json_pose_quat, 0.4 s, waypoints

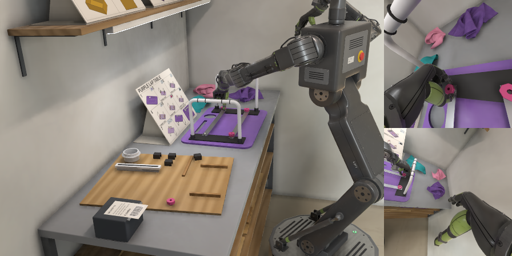R 353 -346 410, -1 0 -100, 100 -1 -1, 96, tips 15 -12 123, 21 106 124, 4 106 125, -13 107 122, -28 104 102. L 644 -15 43, 0 -1 -100, -84 55 0, 11, tips 9 -28 125, 22 -63 125, 7 -45 70, -10 -42 62, -21 -41 56. Base. Camera -748 1549 742, 68 -64 -36, -70 -71 -5
{"right": {"position": [0.353, -0.346, 0.410], "rotation": [0.003, -0.709, -0.705, 0.003], "gripper": 0.096, "thumb": [0.015, -0.012, 0.123], "index": [0.021, 0.106, 0.124], "middle": [0.004, 0.106, 0.125], "ring": [-0.013, 0.107, 0.122], "little": [-0.028, 0.104, 0.102]}, "left": {"position": [0.644, -0.015, 0.043], "rotation": [0.003, 0.476, -0.879, 0.002], "gripper": 0.011, "thumb": [0.009, -0.028, 0.125], "index": [0.022, -0.063, 0.125], "middle": [0.007, -0.045, 0.070], "ring": [-0.010, -0.042, 0.062], "little": [-0.021, -0.041, 0.056]}, "base": [0.000, 0.000, 0.000]}

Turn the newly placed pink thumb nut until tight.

{"left": {"position": [0.644, -0.014, 0.042], "rotation": [0.003, 0.476, -0.880, 0.001], "gripper": 0.000, "thumb": [0.007, -0.047, 0.123], "index": [0.024, -0.047, 0.121], "ring": [-0.010, -0.042, 0.061]}}
